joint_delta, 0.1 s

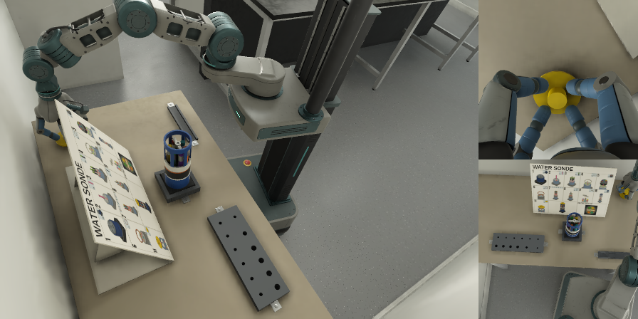R joints 16 -20 65 59 0 56 -11, 728 -10 30, 0 0 -100, 97 25 0, 41, tips 0 -32 156, 29 0 156, 0 28 156, -29 0 156. Torso joints 590. Camera 525 795 819, -32 -57 -76, -94 31 16

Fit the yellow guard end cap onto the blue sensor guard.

R501499499502500499500507t500498501i504500501m500504501r496500501
